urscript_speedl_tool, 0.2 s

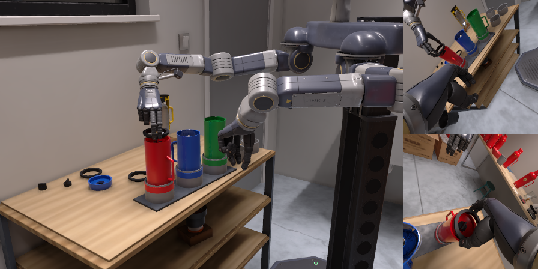R -153 356 1132, 0 100 0, 16 0 -99, 80, tips 15 -1 125, 24 94 125, 6 95 125, -10 43 56, -22 42 51. L 98 372 894, 1 100 -1, 46 -2 -89, 24, tips 15 -27 124, 24 -66 125, 6 -66 125, -10 -40 66, -21 -39 59. Base. Camera 615, 0 31 95, 100 1 0

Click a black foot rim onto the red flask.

speedl(in_tool([0.007, -0.004, 0.003, 0.00, 0.00, 0.00]), a=5) # right
rq_move(82) # right
set_thumb([0.000, 0.000, 0.000]) # right
set_index([0.000, 0.000, 0.000]) # right
set_middle([0.000, 0.000, 0.000]) # right
set_ring([0.000, 0.000, 0.000]) # right
set_little([0.000, 0.000, 0.000]) # right
speedl(in_tool([0.000, 0.000, 0.000, 0.00, 0.00, 0.00]), a=5) # left
rq_move(191) # left
set_thumb([0.000, 0.000, 0.000]) # left
set_index([0.000, 0.000, 0.000]) # left
set_middle([0.000, 0.000, 0.000]) # left
set_ring([0.000, 0.000, 0.000]) # left
set_little([0.000, 0.000, 0.000]) # left
set_base([0.000, 0.000, 0.00])
